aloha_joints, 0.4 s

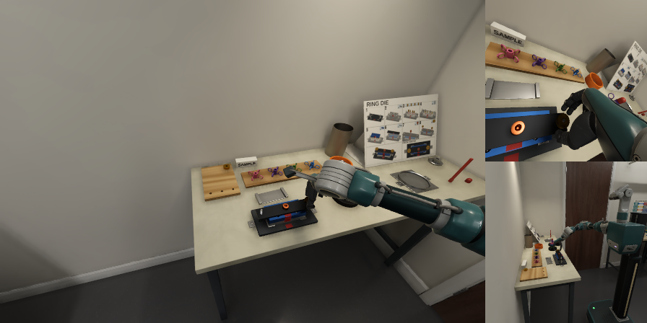R joints 63 77 -70 123 45 -79 81, 489 -321 72, 2 2 -100, 85 -52 0, 38, tips 15 20 125, 24 74 126, 6 73 126, -10 40 65, -21 40 59. Torso joints 617. Base. Head -11 38. Camera 136 -22 551, 77 -15 -62, -19 -98 0
[1.101, 1.343, -1.217, 2.146, 0.792, -1.383, 1.415, 0.40, 0.015, 0.020, 0.125, 0.024, 0.074, 0.126, 0.006, 0.073, 0.126, -0.010, 0.040, 0.065, -0.021, 0.040, 0.059, 0.617, 0.000, 0.000, 0.000, -0.195, 0.662]

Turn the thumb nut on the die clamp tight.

[1.064, 1.497, -1.205, 2.043, 1.198, -0.840, 0.481, 0.40, 0.015, 0.020, 0.125, 0.024, 0.074, 0.126, 0.006, 0.074, 0.126, -0.010, 0.040, 0.066, -0.021, 0.040, 0.059, 0.617, 0.000, 0.000, 0.000, -0.193, 0.662]
